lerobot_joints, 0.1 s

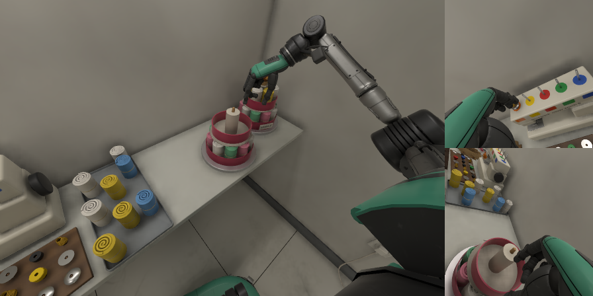R joints 65 60 -34 78 104 -89 -54, 537 -347 237, 2 8 -100, 40 91 8, 33, tips 14 17 127, 22 81 129, 5 48 110, -10 40 66, -22 39 60. L joints 113 105 -71 133 79 -97 54, 352 418 340, 1 0 -100, -86 -51 -1, 96, tips 15 12 123, 21 -106 124, 4 -106 125, -13 -107 122, -28 -104 102. Torso joints 240. Base. Head -24 39. Camera 134 -35 513, 62 -32 -72, -40 -91 5
{"right_j1.pos": 64.8, "right_j2.pos": 60.2, "right_j3.pos": -34.2, "right_j4.pos": 77.9, "right_j5.pos": 103.5, "right_j6.pos": -89.0, "right_j7.pos": -54.0, "right_grip.pos": 34, "right_thumb_x.pos": 14.3, "right_thumb_y.pos": 16.8, "right_thumb_z.pos": 126.9, "right_index_x.pos": 22.4, "right_index_y.pos": 81.1, "right_index_z.pos": 129.0, "right_middle_x.pos": 4.9, "right_middle_y.pos": 47.5, "right_middle_z.pos": 110.1, "right_ring_x.pos": -10.1, "right_ring_y.pos": 39.8, "right_ring_z.pos": 66.0, "right_little_x.pos": -21.6, "right_little_y.pos": 38.9, "right_little_z.pos": 59.8, "left_j1.pos": 113.3, "left_j2.pos": 105.1, "left_j3.pos": -71.0, "left_j4.pos": 133.3, "left_j5.pos": 79.0, "left_j6.pos": -96.8, "left_j7.pos": 53.8, "left_grip.pos": 100, "left_thumb_x.pos": 15.1, "left_thumb_y.pos": 12.0, "left_thumb_z.pos": 123.1, "left_index_x.pos": 21.1, "left_index_y.pos": -105.7, "left_index_z.pos": 124.2, "left_middle_x.pos": 4.0, "left_middle_y.pos": -106.2, "left_middle_z.pos": 125.3, "left_ring_x.pos": -12.5, "left_ring_y.pos": -106.9, "left_ring_z.pos": 121.6, "left_little_x.pos": -28.1, "left_little_y.pos": -104.4, "left_little_z.pos": 102.2, "t1.pos": 239.9, "forward.pos": 0.0, "left.pos": 0.0, "turn_left.pos": 0.0, "pan.pos": -23.9, "tilt.pos": 39.0}

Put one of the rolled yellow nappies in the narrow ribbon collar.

{"right_j1.pos": 64.9, "right_j2.pos": 60.2, "right_j3.pos": -34.2, "right_j4.pos": 77.8, "right_j5.pos": 103.5, "right_j6.pos": -89.1, "right_j7.pos": -53.9, "right_grip.pos": 74, "right_thumb_x.pos": 15.3, "right_thumb_y.pos": -12.2, "right_thumb_z.pos": 122.9, "right_index_x.pos": 16.4, "right_index_y.pos": 106.1, "right_index_z.pos": 124.0, "right_middle_x.pos": 5.9, "right_middle_y.pos": 44.5, "right_middle_z.pos": 76.1, "right_ring_x.pos": -10.2, "right_ring_y.pos": 40.1, "right_ring_z.pos": 65.3, "right_little_x.pos": -21.3, "right_little_y.pos": 38.9, "right_little_z.pos": 59.9, "left_j1.pos": 113.3, "left_j2.pos": 105.1, "left_j3.pos": -71.0, "left_j4.pos": 133.3, "left_j5.pos": 79.0, "left_j6.pos": -96.8, "left_j7.pos": 53.8, "left_grip.pos": 100, "left_thumb_x.pos": 15.1, "left_thumb_y.pos": 12.0, "left_thumb_z.pos": 123.1, "left_index_x.pos": 21.1, "left_index_y.pos": -105.7, "left_index_z.pos": 124.2, "left_middle_x.pos": 4.0, "left_middle_y.pos": -106.2, "left_middle_z.pos": 125.3, "left_ring_x.pos": -12.5, "left_ring_y.pos": -106.9, "left_ring_z.pos": 121.6, "left_little_x.pos": -28.1, "left_little_y.pos": -104.4, "left_little_z.pos": 102.2, "t1.pos": 239.9, "forward.pos": 0.0, "left.pos": 0.0, "turn_left.pos": 0.0, "pan.pos": -24.0, "tilt.pos": 39.0}
